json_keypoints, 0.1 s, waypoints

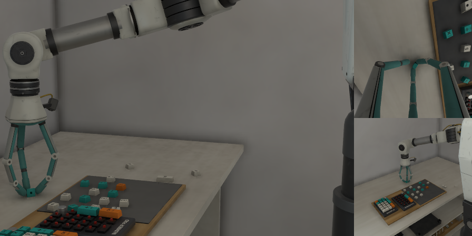R 676 -168 16, 0 0 -100, -66 75 0, 21, tips 0 -17 199, 15 9 199, -14 9 200. Base. Camera 138 891 399, 20 -96 -20, -98 -20 1
{"arm": {"points": [675.1, -168.4, 135.6, 689.2, -183.8, 15.7, 661.8, -153.0, 15.6], "thumb": [0.0, -16.7, 199.4], "index": [15.2, 8.9, 199.3], "middle": [-14.3, 8.7, 199.6]}, "base": [0.0, 0.0, 0.000]}

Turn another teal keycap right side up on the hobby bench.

{"arm": {"points": [675.6, -167.4, 136.0, 685.0, -179.7, 16.1, 665.6, -157.9, 15.9], "thumb": [0.0, -11.4, 197.9], "index": [8.3, 5.1, 196.9], "middle": [-7.3, 4.0, 197.3]}, "base": [-0.1, -0.6, 0.000]}
